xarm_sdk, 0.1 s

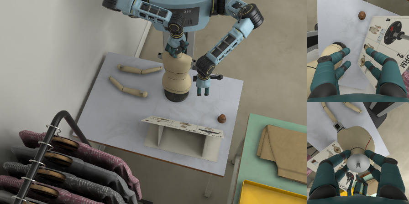R 335 -23 1162, 0 1 -100, -62 79 0, 29, tips 19 -23 130, 19 22 130, -19 26 131, -19 -24 131. L 502 100 1061, 0 0 -100, 100 1 0, 34, tips 19 25 131, 19 -25 131, -19 -25 131, -19 25 131. Base. Camera 1323 -46 2531, -46 -6 -89, -1 100 -6
right.set_servo_cartesian([335.3, -23.0, 1161.6, 179.8, 0.3, -141.8])
right.set_gripper_position(219)
right.move_thumb(19.1, -22.7, 130.3)
right.move_index(18.6, 22.3, 130.5)
right.move_middle(-18.6, 25.7, 130.7)
right.move_ring(-18.6, -23.7, 130.9)
left.set_servo_cartesian([502.5, 100.2, 1061.4, -180.0, 0.2, 90.3])
left.set_gripper_position(261)
left.move_thumb(18.6, 25.2, 131.3)
left.move_index(18.6, -25.3, 131.4)
left.move_middle(-18.6, -25.3, 131.4)
left.move_ring(-18.6, 25.1, 131.4)
base.move(0.0, 0.0, 0.0)

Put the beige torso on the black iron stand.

right.set_servo_cartesian([335.5, -22.9, 1157.1, 179.6, 0.2, -141.8])
right.set_gripper_position(107)
right.move_thumb(17.7, 0.6, 121.2)
right.move_index(19.6, -14.5, 109.6)
right.move_middle(-17.6, -13.4, 110.7)
right.move_ring(-17.6, 15.3, 109.9)
left.set_servo_cartesian([502.2, 100.2, 1061.6, -180.0, 0.1, 90.3])
left.set_gripper_position(263)
left.move_thumb(18.6, 25.4, 131.3)
left.move_index(18.6, -25.7, 131.5)
left.move_middle(-18.6, -25.7, 131.4)
left.move_ring(-18.6, 25.4, 131.4)
base.move(0.0, 0.1, 0.0)
